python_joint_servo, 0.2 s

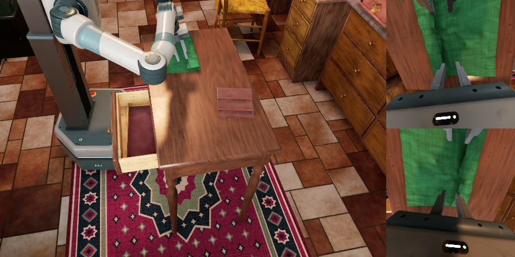R joints 81 36 -80 125 73 -95 -12, 541 -125 175, 25 4 -97, 96 14 25, 31. L joints 95 19 -97 121 78 -88 22, 517 26 174, 25 4 -97, -96 -15 -25, 31. Torso joints 567. Base. Camera 547 -1385 1122, 3 64 -76, 100 -2 2
right.servo_j([1.422, 0.635, -1.403, 2.190, 1.266, -1.652, -0.206])
right.gripper.move(0.031)
left.servo_j([1.665, 0.336, -1.696, 2.117, 1.357, -1.536, 0.378])
left.gripper.move(0.031)
torso.move(0.567)
base.move(0.000, 0.000, 0.000)

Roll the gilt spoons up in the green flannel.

right.servo_j([1.437, 0.647, -1.371, 2.276, 1.484, -1.722, -0.115])
right.gripper.move(0.033)
left.servo_j([1.652, 0.322, -1.627, 2.186, 1.541, -1.533, 0.449])
